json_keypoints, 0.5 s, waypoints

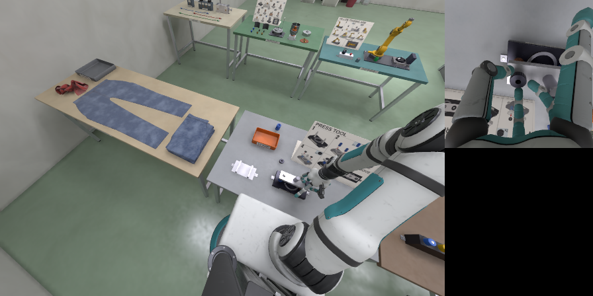R 440 -119 969, 0 0 -100, 73 68 0, 37, tips 0 -27 147, 109 -35 133, 15 21 147, -16 21 147, -104 -34 137. Base. Camera 4 215 1791, 46 22 -86, 42 -91 0
{"arm": {"points": [440.0, -118.5, 1088.9, 419.1, -138.2, 969.0, 460.6, -99.3, 968.9], "thumb": [0.0, -26.8, 146.7], "index": [108.8, -35.4, 132.9], "middle": [15.1, 20.9, 146.7], "ring": [-15.9, 21.3, 146.6], "little": [-103.9, -33.6, 137.0]}, "base": [0.0, 0.0, 0.000]}

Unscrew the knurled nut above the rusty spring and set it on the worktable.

{"arm": {"points": [440.8, -118.9, 1088.9, 412.9, -109.7, 969.0, 467.5, -128.2, 968.8], "thumb": [0.0, -26.8, 146.8], "index": [112.2, -36.4, 129.8], "middle": [16.0, 21.7, 146.6], "ring": [-15.8, 21.3, 146.5], "little": [-114.1, -36.6, 127.8]}}
